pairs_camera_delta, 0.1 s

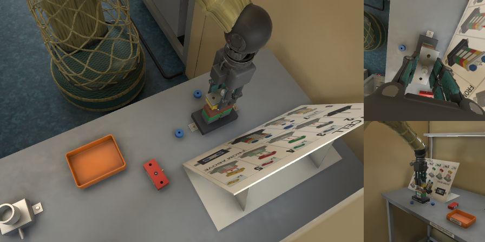R 105 -68 738, -7 44 90, 48 80 -36, 33. Camera 760, 7 -43 -90

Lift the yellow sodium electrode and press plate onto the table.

position x=+1 y=-11 z=-23 rotation rx=+0.0 ry=-0.1 rz=+0.0 grip=-12
